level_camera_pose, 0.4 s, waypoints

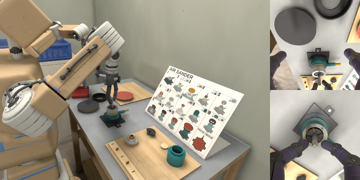R -94 404 764, 0 100 0, 32 0 95, 21, tips 0 -19 146, 0 19 147. L -210 388 917, 19 94 -28, 83 0 56, 106, tips 0 61 146, 0 -61 147. Base. Camera 524, 2 41 91, 100 -5 0
R476601441500600500532500595021t500500500i500500500 L448597479519594472583500556106t500500500i500500500 B500500500

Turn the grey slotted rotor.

R477601441500600500541500591016t500505500i500495500 Lt500501500
